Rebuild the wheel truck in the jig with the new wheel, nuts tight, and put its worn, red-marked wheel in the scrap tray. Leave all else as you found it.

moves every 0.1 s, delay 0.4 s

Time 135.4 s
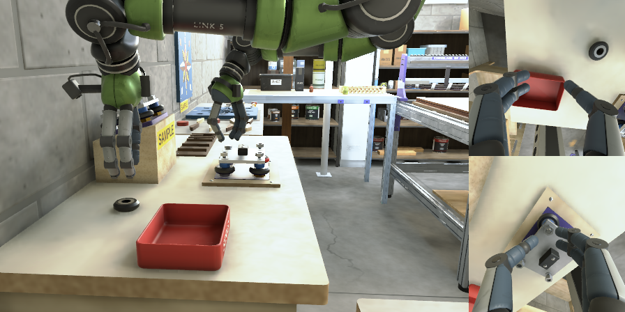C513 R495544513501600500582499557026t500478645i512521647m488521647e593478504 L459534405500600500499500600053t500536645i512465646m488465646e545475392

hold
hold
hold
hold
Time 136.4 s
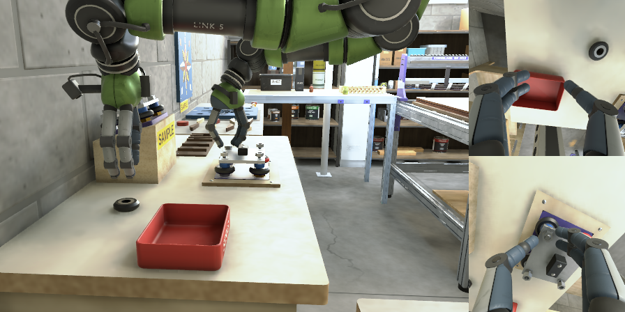C513 R495548513500600500590500544025t500479645i512521647m488520647e595478504 L458534405500600500499500600053t500536645i512465646m488465646e545475392

R501501500500499500500t500503501i500496500m500496500
R501502500500499500500t500503499i500497499m500496499
R501503501t500514493i500488495m500488494
R501503501500498500500t500523486i500481491m500481490
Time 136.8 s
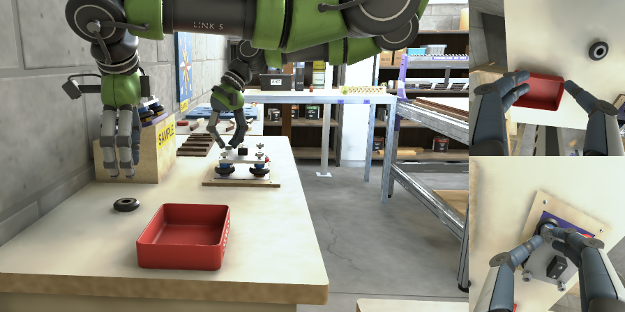C513 R495549513500600500589500545014t500484645i512515646m488514647e595478504 L458534405500600500499500600053t500536645i512465646m488465646e545475392

R501502500500494500500t500522487m500481491
R502501500500488500500t500523487i500481491m500480490
R502501500500483500500i500479490m500479490
R502503501500478500500
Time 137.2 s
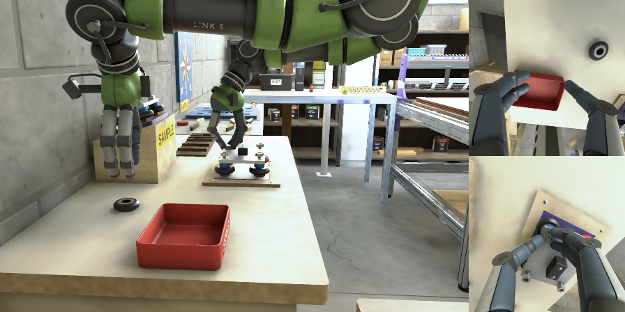C513 R495550513500600500589500546007t500487645i512513646m488511646e594478504 L459534405500600500499500600053t500536645i512465646m488465646e545475392

R502503500500472500500m500480490
R502503500500465500500t500519490
R503503500500454500500
R503503501500444499500
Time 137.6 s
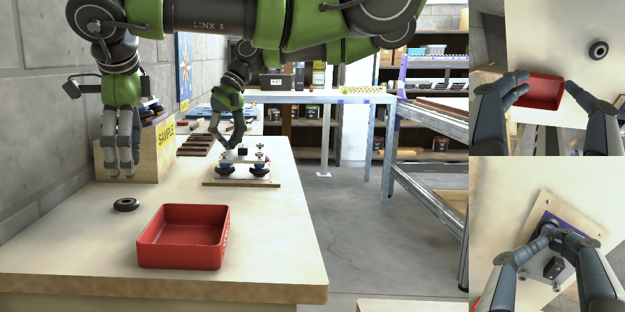C513 R495549513500600500583500555000t500494640i512511646m488509645e593477504 L459534404500600500499500600053t500536645i512465646m488465646e545475392

R503502501500436499500
R503502501500434499500
R503501501500433500500
R503500501500433500500
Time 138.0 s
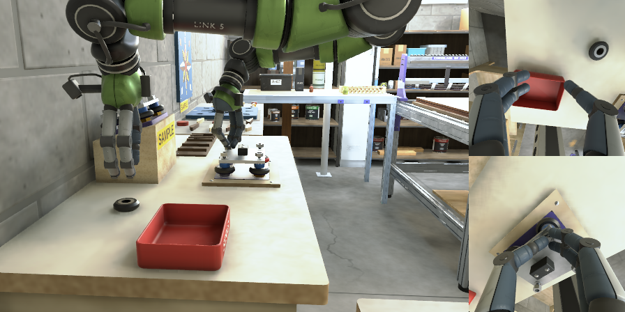C513 R495549513499600500557500582000t500494640i512511646m488509645e587475507 L459534405500600500499500600053t500536645i512465646m488465646e545475392

R503500501500433500500
R503499501500433499500
R502499501500433499500
R502499501500432499500
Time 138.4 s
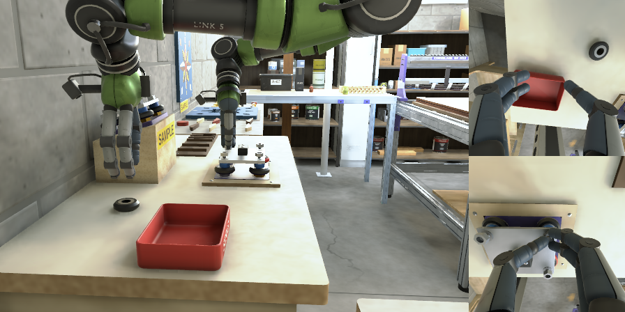C513 R496549513500600501486499599000t500494641i512511645m488509645e574467510 L459534404500600500499500600053t500536645i512465646m488465646e545475392

R502500501501432499500
R502500501501432500500t500518490i500481491m500482491
R502500501501433500500
R502500501500433500500
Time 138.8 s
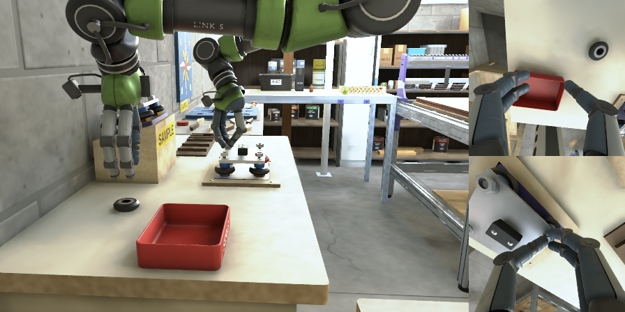C513 R496549514499600500421499561000t500493641i512510645m488508645e560457510 L458534405500600500499500600053t500536645i512465646m488465646e545475392

R502500501501433500500
R502500501501433500500t500517491i500483491m500484491
R502500501501433500500
R501500501501433500500t500516491
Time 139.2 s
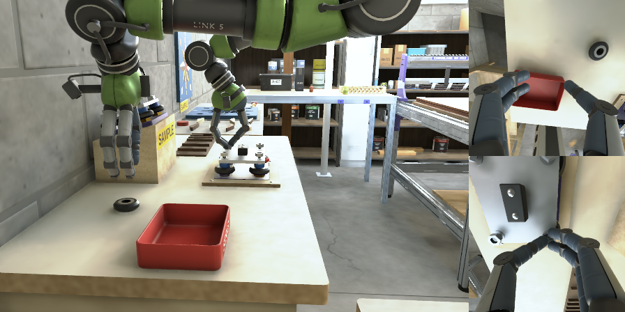C513 R496549514499600500401499488000t500493641i512510645m488508645e556454504 L458534405500600500499500600053t500536645i512465646m488465646e545475392

R501500501501432500500i500484492m500484492
R501500501501432500500t500516492
R501500500501432500500
R501501500501433500500
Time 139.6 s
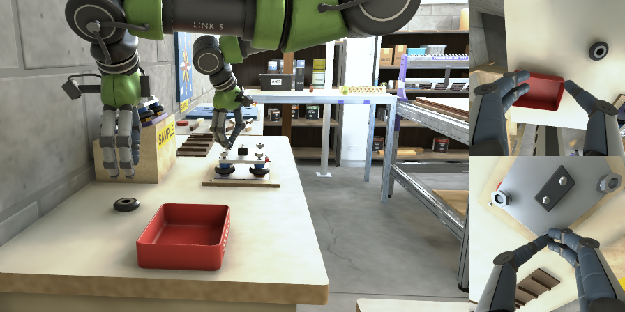C513 R496549514500600499437499422000t500493641i512510646m488508645e567464499 L458534405500600500499500600053t500536645i512465646m488465646e545475392

R501501500500433501500
R501501500500433501500
R501501500500435501500t500515492i500485492m500485492
R501501500500438501500m500486493
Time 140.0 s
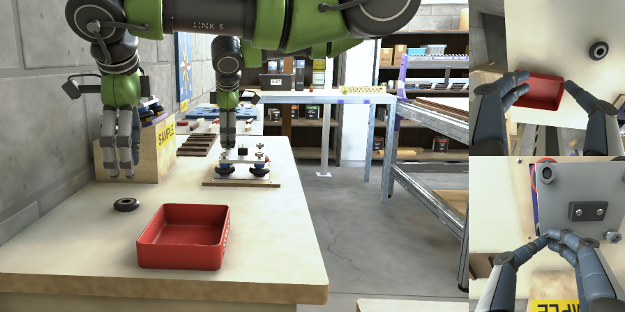C513 R495549514500600500510500401000t500493641i512510646m488508645e581473497 L458534404500600500499500600053t500536645i512465646m488465646e545475392

R501501500500454501500t500514493i500485493
hold
R501501501500490501500
hold
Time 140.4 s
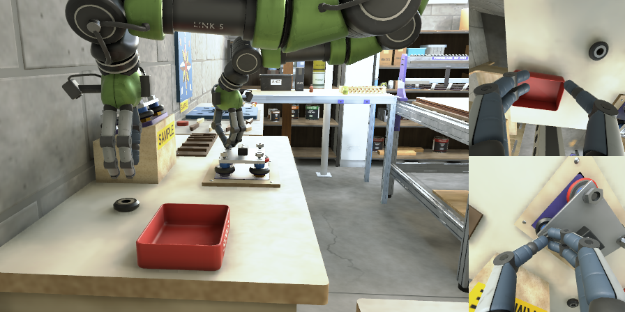C513 R495549514501600500577499436000t500493641i512510645m488508645e593478499 L459534405500600500499500600053t500536645i512465646m488465646e545475392

hold
hold
Rt500513493i500487493m500487493
Rt500504498i500494497m500495497
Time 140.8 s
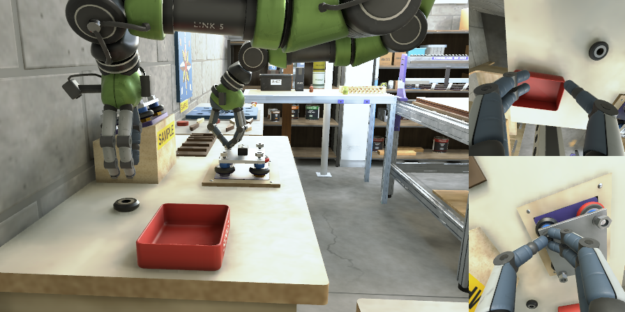C513 R495549514500600500596500471000t500493641i512510645m488508645e597479500 L459534405500600500499500600053t500536645i512465646m488465646e545475392

Rt500492503i500505500m500506500
R502501501500501500500t500486504i500510501m500512501
R502500501500502500500t500484505i500510502m500513502
R502500501500506500500t500485504i500509502m500512502
R502496501500522500500t500495501i500503501m500505501
R502494500500540500500t500500499m500501500 L502499500
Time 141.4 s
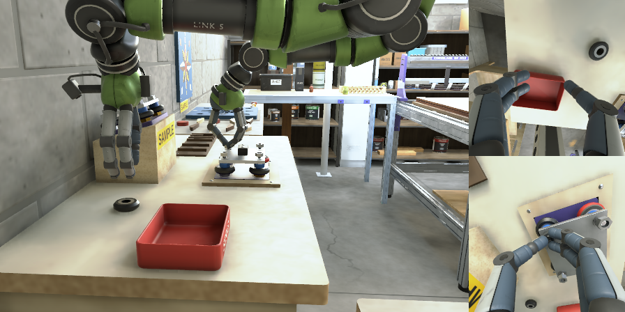C513 R495549514500600500596500472002t500492641i512512645m488510645e597479500 L458534405500600500499500600053t500536645i512465646m488465646e545475392

R502494500500555500500t500503500m500498500
R501496501501563500500t500502500
R500498502501567501500
R501499502501568501500
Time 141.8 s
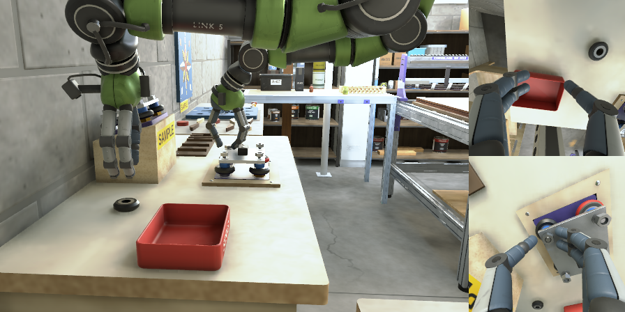C513 R495549514500600500591500458028t500476646i512521647m488522647e597479500 L458534405500600500499500600053t500536645i512465646m488465646e545475392

R501499501501569500500
R502499501500568500500
R502498500500568500500
R503499500500568500500
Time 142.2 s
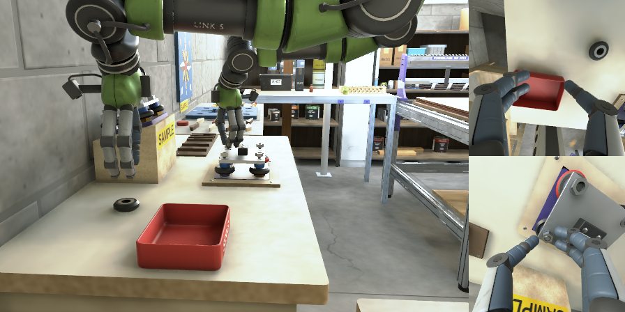C513 R496548514500600499541499409024t500479646i512521647m488520647e589477498 L459534405500600500499500600053t500536645i512465646m488465646e545475392

R503498500500569499500
R503498500500569499500
R503498500500568499500
R503498500500568500500
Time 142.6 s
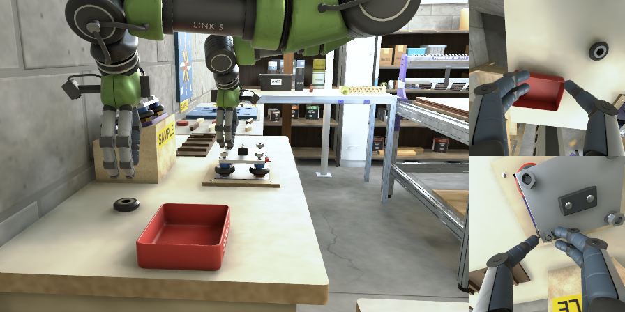C513 R496548514499600500463499407024t500479646i512521647m488520647e575470497 L458534405500600500499500600053t500536645i512465646m488465646e545475392

R503498500500568500500
R503498500499568500500
R502498499499568500500
R502499499499568500500
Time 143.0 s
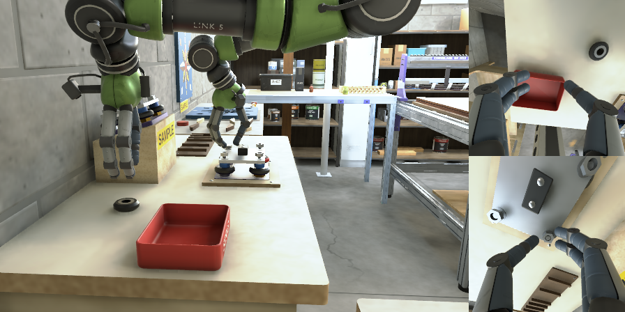C513 R496548514499600500407500462024t500479646i512521647m488520647e561459501 L458534405500600500499500600053t500536645i512465646m488465646e545475392

R502499499499569500500
R501499499499569500500
R501499500499569500500
R501499499499568500500
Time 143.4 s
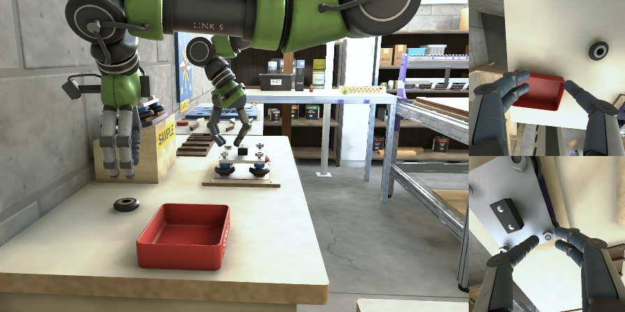C513 R496548513499600501408499540024t500479646i512521647m488520647e558455507 L458534405500600500499500600053t500536645i512465646m488465646e545475392

R501499500499568501500
R501499500500568501500
R501499500500568501500
R501499500500567501500
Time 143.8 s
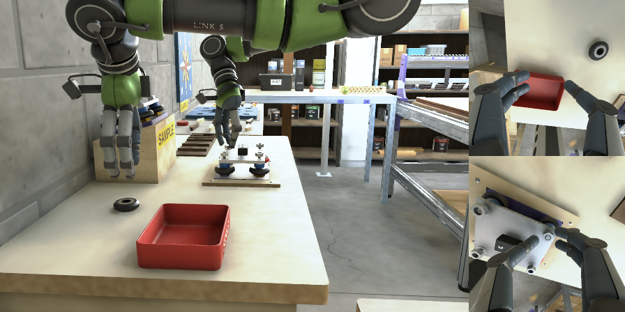C513 R496548513500600501465499594024t500479646i512521647m488520647e568464510 L459534405500600500499500600053t500536645i512465646m488465646e545475392

R500499499499552501500
R500499500499531501500
R500499500
hold
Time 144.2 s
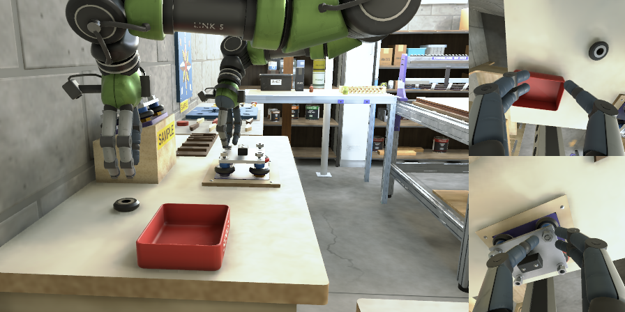C513 R495548513500600501543499590024t500479646i512521647m488520647e583473508 L459534405500600500499500600053t500536645i512465646m488465646e545475392

hold
hold
R502502500t500506500i500494500m500495500
R502505500500499500500
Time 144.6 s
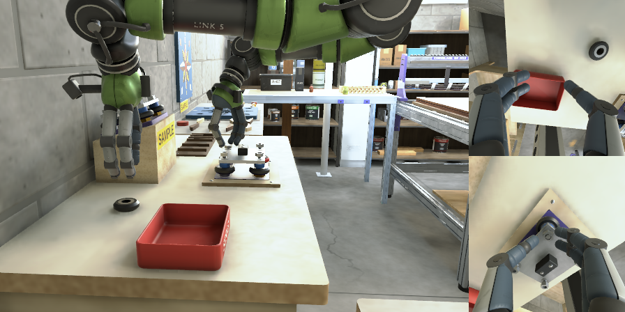C513 R495547513500600500573500569024t500479646i512521647m488520647e591477505 L459534405500600500499500600053t500536645i512465646m488465646e545475392

Rt500506500i500494500m500495500
R501502501500498500500t500506500i500494500m500494500
R500500501500498500500t500501499i500498499m500499499
R501500500500493500500t500504498i500496498m500497499
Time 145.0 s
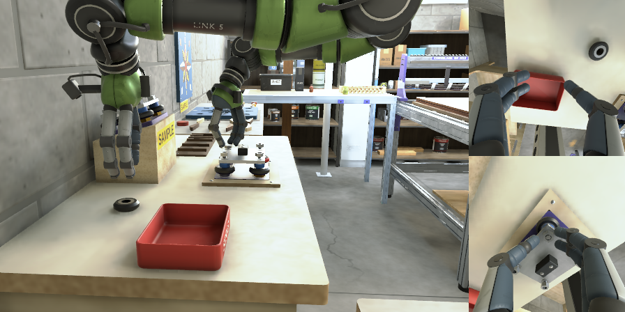C513 R495548513500600500573500569020t500481646i512518647m488518647e591477505 L458534405500600500499500600053t500536645i512465646m488465646e545475392

R502500500501475500500t500508496i500494497m500495498
R502499500501455500500t500511495i500492497m500493497
R503499500500440500500t500510496
R503499500499434500500t500511495i500492497m500494497
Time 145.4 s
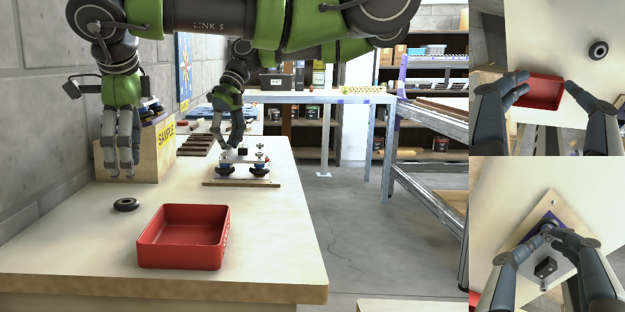C513 R495549513500600500571500570011t500486646i512514647m488514647e590476506 L458534405500600500499500600053t500536645i512465646m488465646e545475392

R503499500499432500500t500512495i500492497m500493497
R503499500499431499500t500513494i500491496m500492497
R503498501500431499500
R503498501500431499500t500513494i500490496
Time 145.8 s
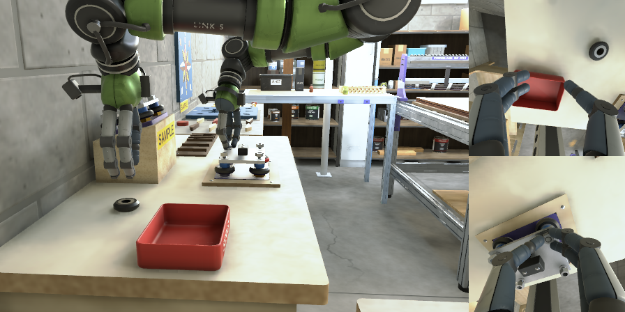C513 R495549513500600501528499596007t500487644i512512646m488512645e584473508 L458534404500600500499500600053t500536645i512465646m488465646e545475392

R503498501500431499500
R503498502500431499500
R502498502500431499500
R502498502501431499500
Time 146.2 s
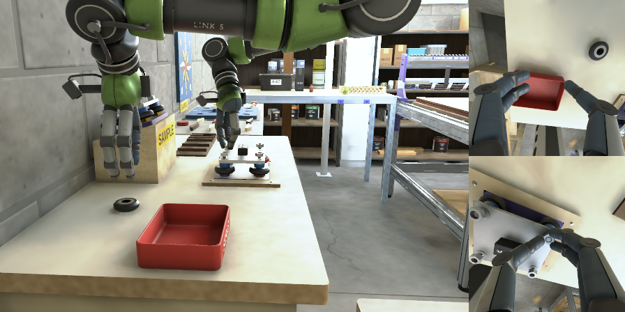C513 R496549513499600501451499587006t500488644i512511646m488511645e569464510 L459534405500600500499500600053t500536645i512465646m488465646e545475392

R502498502501431500500
R502499502501431500500
R501499502501431500500
R501499502502431500500
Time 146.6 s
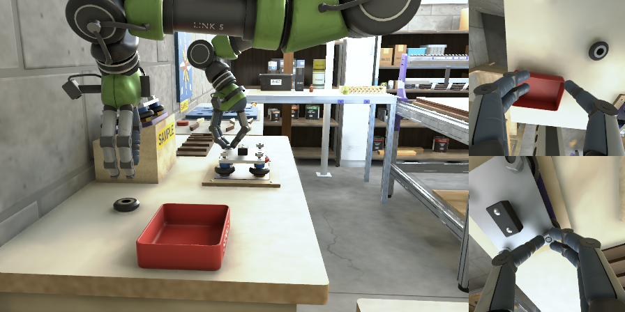C513 R496549514499600499403499525006t500488644i512511646m488511645e557454508 L458534405500600500499500600053t500536645i512465646m488465646e545475392

R501499501501432500500
R501499501501432500500
R500499501501431500500
R500499501501431501500
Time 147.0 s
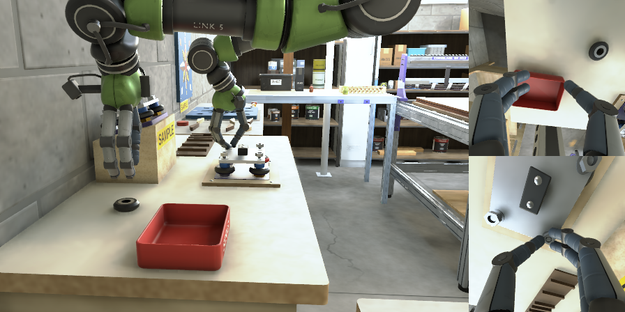C513 R496549514500600499415499448006t500488644i512511646m488511645e559458502 L458534405500600500499500600053t500536645i512465646m488465646e545475392

R500499500501431501500
R501499500501431501500
R501499500500431501500
R501500499500432501500
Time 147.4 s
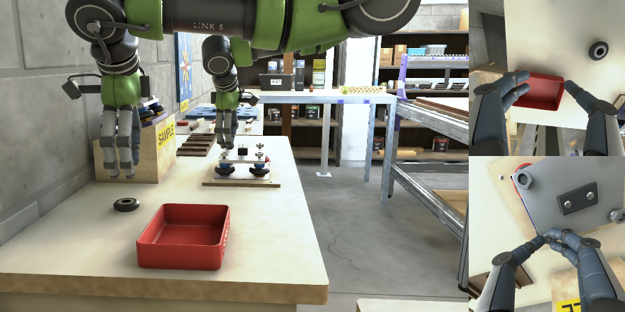C513 R496549515501600499477499403006t500488644i512511646m488511645e573468498 L458534405500600500499500600053t500536645i512465646m488465646e545475392

R501500499500434501500
R501499499500438502500
R501499500500453502500
R501499500500473502500
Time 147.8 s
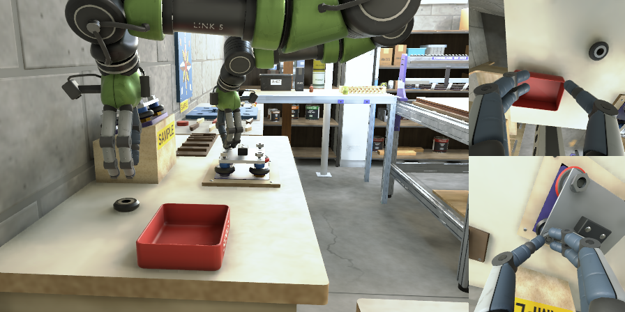C513 R495549514501600500554499416006t500488644i512511646m488511645e588476498 L458534405500600500499500600053t500536645i512465646m488465646e545475392

hold
hold
Rt500511496m500491497
Rt500507498i500494498m500494498
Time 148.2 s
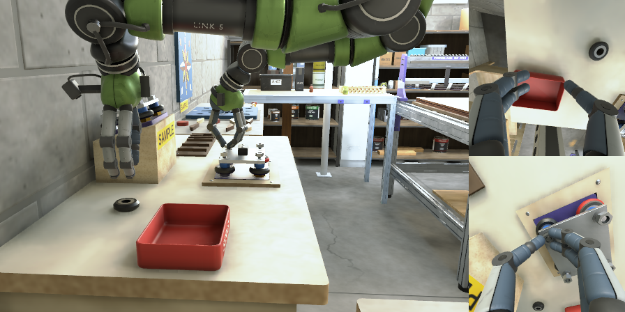C513 R495549514501600501594500467006t500488644i512511646m488511645e596479500 L458534405500600500499500600053t500536645i512465646m488465646e545475392

Rt500505499i500496499m500496499
Rt500501499i500499499m500499499
R502500501499501500500t500499500i500501500m500501500
R502499501499503500500t500498499i500502499m500502499
R502498501500509500500t500497500i500503500m500503500
R502496501500525500500i500503500m500503500
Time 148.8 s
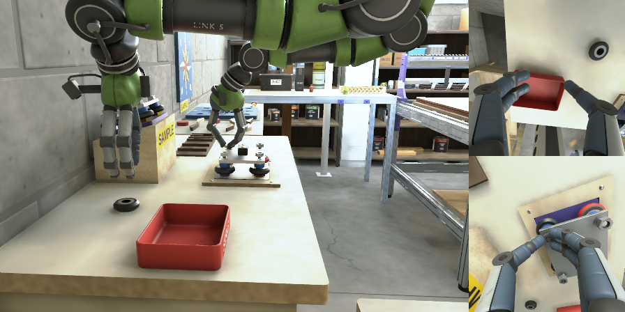C513 R495549514500600501596500472007t500488644i512512646m488512646e597479500 L459534405500600500499500600053t500536645i512465646m488465646e545475392

R502495501500543500500t500498500m500503500
R502495501500557500500t500499500
R501497501500564500500t500498500i500502500m500502500
R501498501501567501500t500498501i500503501m500502501
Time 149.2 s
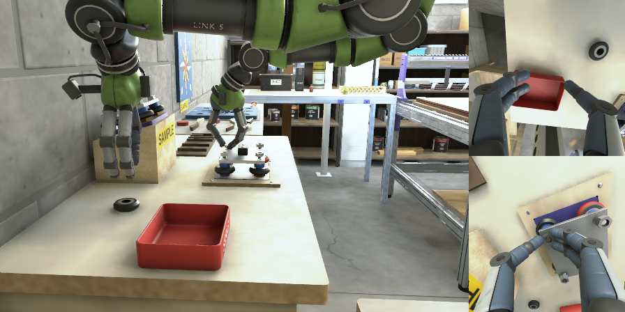C513 R495549514500600500594500466012t500485644i512514646m488515645e597479500 L458534405500600500499500600053t500536645i512465646m488465646e545475392

R500498501501568501500t500497501
R501498501501569500500
R502498501500569500500i500501500
R503499500500568500500m500501500
